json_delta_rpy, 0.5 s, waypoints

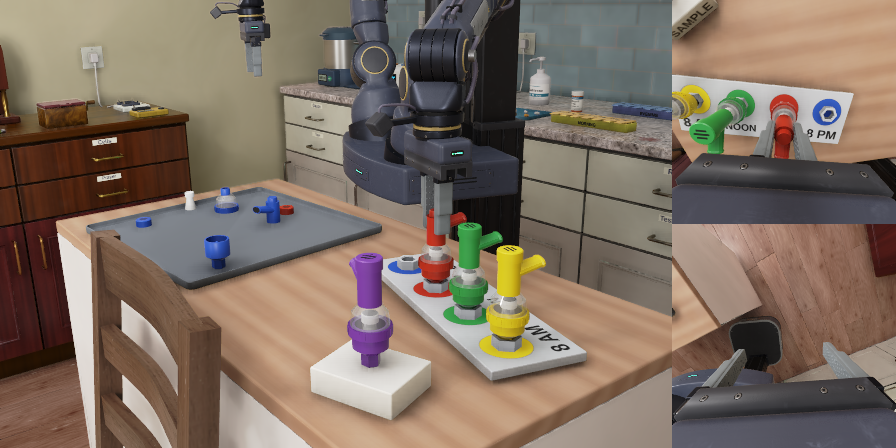R 350 -295 235, 0 0 -100, 0 -100 0, 110. L 256 720 115, 0 0 -100, 8 -100 0, 25. Base. Camera 620 1621 421, -23 -93 -30, -97 25 -3

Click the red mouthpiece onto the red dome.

{"right": {"position": {"x": 0.8, "y": 1.7, "z": 1.2}, "rotation": {"roll": -0.1, "pitch": 0.0, "yaw": 0.0}}, "left": {"position": {"x": -0.1, "y": 0.0, "z": -3.8}, "rotation": {"roll": -0.2, "pitch": 0.0, "yaw": 0.0}, "grip": 0.33}, "base": {"forward": 0.0, "left": 0.1, "turn_left": 0.0}}
